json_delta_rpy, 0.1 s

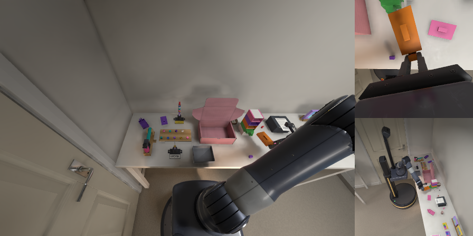R 356 -418 110, 25 7 -97, 26 -97 0, 19. Base. Head 0 49. Camera 19 152 752, 66 0 -75, 0 -100 0

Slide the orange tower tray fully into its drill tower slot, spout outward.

{"arm": {"position": {"x": 1.6, "y": 5.8, "z": 0.8}, "rotation": {"roll": -0.3, "pitch": 0.0, "yaw": -3.6}, "grip": 0.00}}
